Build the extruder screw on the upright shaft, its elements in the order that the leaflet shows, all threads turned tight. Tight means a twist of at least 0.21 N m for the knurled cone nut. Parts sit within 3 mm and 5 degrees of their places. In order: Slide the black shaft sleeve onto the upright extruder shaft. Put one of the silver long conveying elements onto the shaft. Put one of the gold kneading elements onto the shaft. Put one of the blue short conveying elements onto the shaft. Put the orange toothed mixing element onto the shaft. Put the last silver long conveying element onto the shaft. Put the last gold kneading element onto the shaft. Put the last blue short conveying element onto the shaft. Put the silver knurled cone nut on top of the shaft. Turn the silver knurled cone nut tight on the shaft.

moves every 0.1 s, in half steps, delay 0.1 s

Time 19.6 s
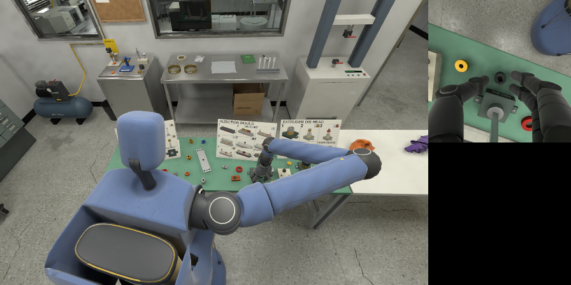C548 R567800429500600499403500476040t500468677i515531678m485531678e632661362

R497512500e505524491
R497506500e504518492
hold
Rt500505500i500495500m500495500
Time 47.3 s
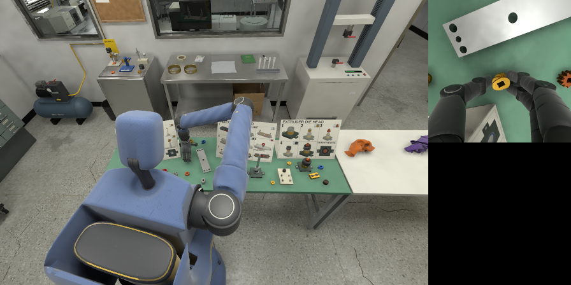C548 R439803487500600500491500400027t500475677i515522678m485525678e530666458

Rm500494499
R498492497i500495499
R498484497t500507498
R497476500i500494498
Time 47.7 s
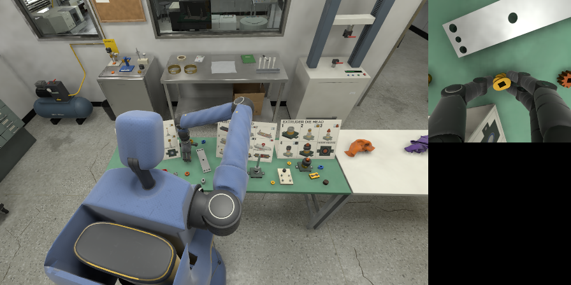C548 R439803486500600500491500400024t500477676i515523678m485525678e530666458

R497470500
R499466498
R499470498
R497480500
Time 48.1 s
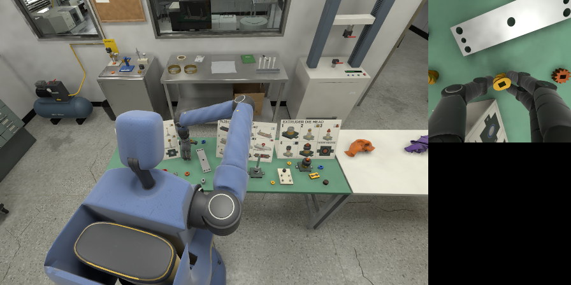C548 R439798487500600500491500400024t500477676i515523678m485525678e531662457

hold
hold
R499498498
hold
